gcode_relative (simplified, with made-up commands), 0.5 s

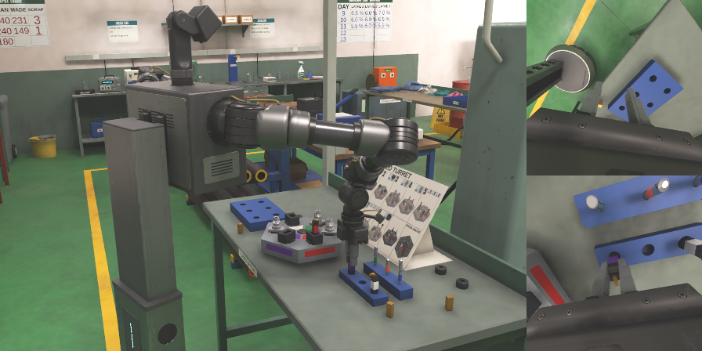R 411 -325 67, 0 0 -100, -34 -94 0, 16. L 396 401 232, 0 0 -100, 100 9 0, 40. Base. Camera -721 -1260 751, 62 74 -27, 76 -65 -2

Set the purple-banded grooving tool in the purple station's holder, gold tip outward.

T1 G91 G1 X-1.3 Y11.6 Z45.9 A0.0 B0.0 C1.0 S0.0
